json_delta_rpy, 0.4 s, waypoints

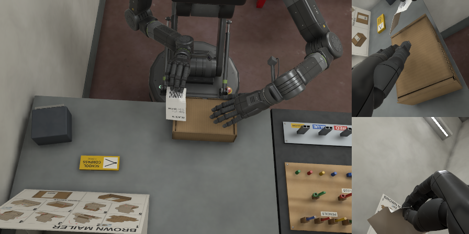R 451 -91 904, 96 -13 -24, 24 -3 97, 0, tips 15 44 123, 21 53 125, 4 52 124, -12 51 121, -27 51 109. L 507 124 866, -1 4 -100, -17 98 4, 29, tips 56 -104 74, 26 -143 97, 4 -153 102, -17 -144 98, -39 -121 88. Base. Camera 1014 -108 1920, -41 1 -91, -4 100 3

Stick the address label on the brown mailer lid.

{"right": {"position": {"x": 9.7, "y": 75.4, "z": -8.4}, "rotation": {"roll": 0.0, "pitch": 0.0, "yaw": -0.5}, "thumb": {"thumb_x": 4.0, "thumb_y": 14.1, "thumb_z": -6.2}, "index": {"index_x": -0.8, "index_y": -12.1, "index_z": -5.2}, "middle": {"middle_x": 0.4, "middle_y": -3.4, "middle_z": -2.1}, "ring": {"ring_x": -0.6, "ring_y": -0.9, "ring_z": -0.1}, "little": {"little_x": -0.1, "little_y": -0.1, "little_z": 0.0}}, "left": {"position": {"x": 0.5, "y": 0.1, "z": -0.7}, "rotation": {"roll": 0.0, "pitch": 0.1, "yaw": 0.0}, "thumb": {"thumb_x": 0.2, "thumb_y": -0.2, "thumb_z": 0.6}, "index": {"index_x": -0.1, "index_y": 0.0, "index_z": 0.1}, "middle": {"middle_x": 0.0, "middle_y": 0.0, "middle_z": -0.1}, "ring": {"ring_x": -0.2, "ring_y": 0.6, "ring_z": 0.5}, "little": {"little_x": -1.1, "little_y": -2.4, "little_z": -3.5}}, "base": {"forward": -0.9, "left": -0.1, "turn_left": 0.0}}
